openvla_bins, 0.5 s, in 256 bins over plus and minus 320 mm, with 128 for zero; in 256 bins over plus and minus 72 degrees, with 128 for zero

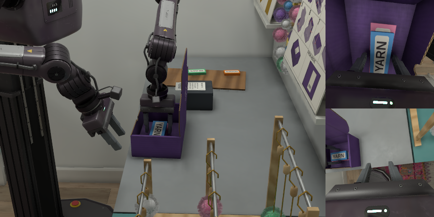R -120 81 1208, 47 69 55, -11 66 -74, 45. L -14 69 1516, 2 90 44, -99 -3 12, 67. Base. Camera 767, -2 -90 -44

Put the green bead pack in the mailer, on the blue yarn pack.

128 128 128 128 128 128 103 128 104 121 129 130 130 154 128 128 128
